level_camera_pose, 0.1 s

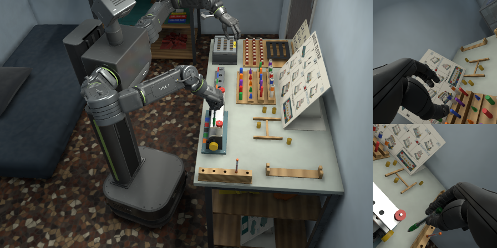R 41 894 929, 0 100 -1, 100 0 5, 0, tips 13 34 105, 21 47 106, 5 43 105, -8 34 52, -18 33 46. L 154 897 1401, 23 94 -25, -64 34 69, 41, tips 12 -13 104, 20 -66 105, 5 -66 105, -8 -34 55, -18 -33 50. Base. Camera 1190, -5 72 69, 100 7 0
R510723482500600499600500505000t500500500i500500500m500500500r500500500l500500500 L538724600523594475436534569041t500500500i500500500m500500500r500500500l500500500 B500500500

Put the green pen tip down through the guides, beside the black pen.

R511716498500600500600500506000t501506498i499496499m500498499 Li501500500
